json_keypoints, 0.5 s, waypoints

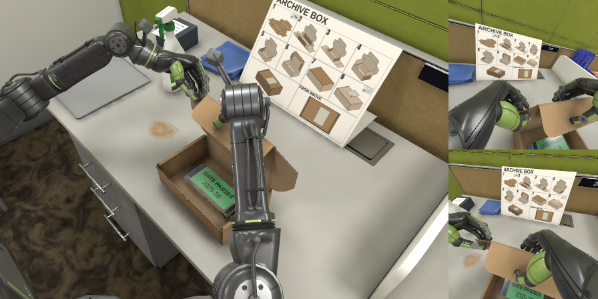R 598 -5 212, -14 54 -83, 98 -2 -19, 47, tips 13 18 124, 21 80 125, 4 80 125, -12 80 122, -28 82 110. L 617 110 205, -5 -79 -61, -100 1 7, 11, tips 14 -30 125, 21 -55 124, 4 -57 123, -12 -58 122, -30 -58 110. Base. Camera 199 -419 781, 45 47 -76, 73 -68 1
{"right": {"points": [615.4, -69.9, 311.1, 564.9, -4.2, 218.0, 631.1, -5.7, 205.4], "thumb": [12.9, 17.7, 124.1], "index": [20.9, 80.0, 125.5], "middle": [4.3, 79.9, 125.3], "ring": [-12.5, 80.5, 122.0], "little": [-27.8, 82.1, 109.6]}, "left": {"points": [623.5, 204.1, 278.6, 602.3, 109.7, 206.1, 632.7, 109.4, 203.9], "thumb": [13.8, -30.2, 124.9], "index": [20.8, -54.9, 124.1], "middle": [3.8, -56.5, 122.8], "ring": [-12.2, -57.9, 121.7], "little": [-29.7, -58.2, 110.4]}, "base": [0.0, 0.0, 0.000]}

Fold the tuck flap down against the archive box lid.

{"right": {"points": [618.2, -58.9, 301.1, 578.2, -3.8, 198.4, 633.4, -5.0, 191.4], "thumb": [15.7, 23.8, 123.6], "index": [20.9, 73.4, 125.5], "middle": [4.2, 76.2, 125.3], "ring": [-12.5, 72.0, 122.0], "little": [-27.8, 74.0, 109.6]}, "left": {"points": [624.3, 254.7, 261.6, 588.8, 157.7, 194.2, 646.0, 156.9, 189.7], "thumb": [14.3, -22.2, 123.9], "index": [20.9, -73.1, 125.1], "middle": [3.7, -72.9, 125.5], "ring": [-12.2, -73.7, 121.6], "little": [-27.3, -76.3, 109.1]}, "base": [0.0, -0.1, 0.001]}
